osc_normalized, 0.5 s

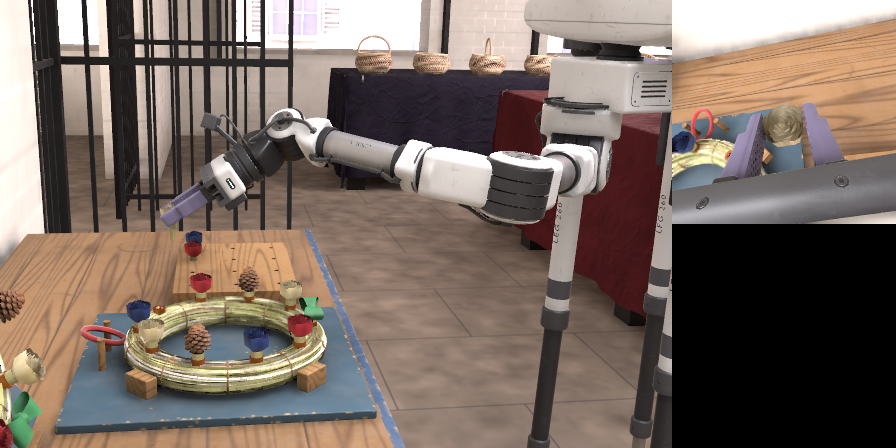R 937 -92 173, 82 -16 -55, -18 -98 0, 36. Base. Camera 1174 1117 482, -38 -89 -26, -92 39 2

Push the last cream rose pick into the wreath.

[0.226, 0.511, -0.063, 0.000, 0.000, 0.000, 0.39, 0.000, 0.000, 0.000]
